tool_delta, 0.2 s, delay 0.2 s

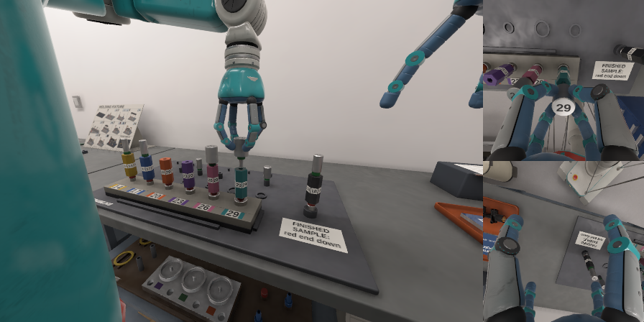R 231 -13 160, 0 100 0, -64 0 77, 126, tips 0 -73 123, 72 0 123, 0 72 123, -72 0 123. L 0 62 309, -1 100 -1, 89 2 45, 24, tips 0 18 122, 18 0 123, 0 -19 122, -19 0 122. Base. Head 50 18. Camera 1081, 0 30 95, 100 0 0

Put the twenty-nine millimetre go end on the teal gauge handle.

R501500500500500500500 L499499510500500500485t500489495i484500492m500515493r516500492 B500500500
